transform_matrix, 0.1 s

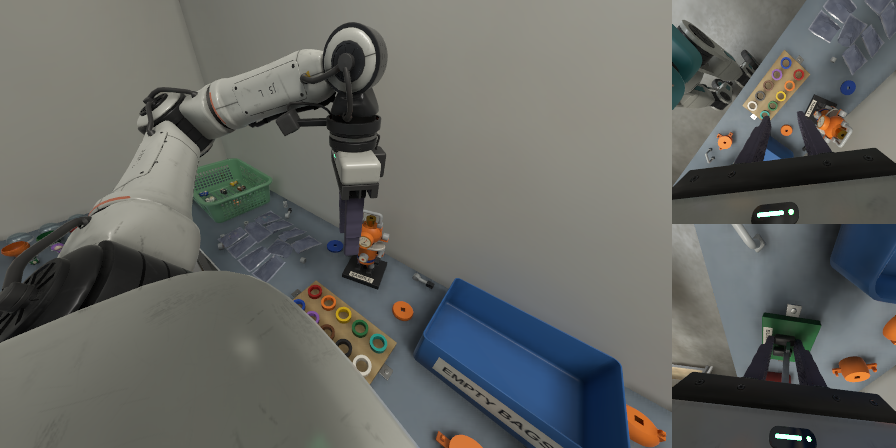R 416 -266 34, 7 -40 -91, 98 18 -1, 37. L 329 299 260, 0 0 -100, 51 86 0, 50. Base. Head 52 38. Camera 123 69 527, 48 63 -61, 79 -61 0
right matrix: -0.170 0.983 0.070 0.416 0.899 0.184 -0.398 -0.266 -0.404 -0.005 -0.915 0.034; gripper: 0.037
left matrix: -0.858 0.513 0.001 0.329 0.513 0.858 0.000 0.299 -0.001 0.001 -1.000 0.260; gripper: 0.050
base: 0.000 0.000 0.000
head: 0.914 0.656

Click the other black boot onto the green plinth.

right matrix: -0.172 0.983 0.065 0.416 0.901 0.184 -0.394 -0.265 -0.399 -0.009 -0.917 0.034; gripper: 0.049
left matrix: -0.858 0.514 0.001 0.329 0.514 0.858 0.000 0.299 -0.001 0.001 -1.000 0.260
